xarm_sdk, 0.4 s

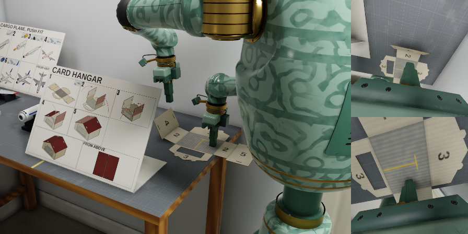R 387 94 833, 0 1 -100, 71 -71 -1, 0. L 514 218 959, -10 -9 -99, 71 -71 0, 0. Base. Camera -691 570 1460, 87 -27 -41, -28 -96 3
right.set_servo_cartesian([387.5, 93.7, 833.3, -179.6, -0.3, 44.9])
right.set_gripper_position(0)
left.set_servo_cartesian([513.7, 217.9, 958.7, -179.7, 7.6, 45.0])
left.set_gripper_position(0)
base.move(0.0, 0.0, 0.0)

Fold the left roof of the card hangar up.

right.set_servo_cartesian([387.2, 92.9, 828.9, -179.5, -0.2, 44.8])
left.set_servo_cartesian([547.9, 251.9, 898.4, -179.9, 1.6, 45.0])
base.move(-0.1, 0.1, 0.0)
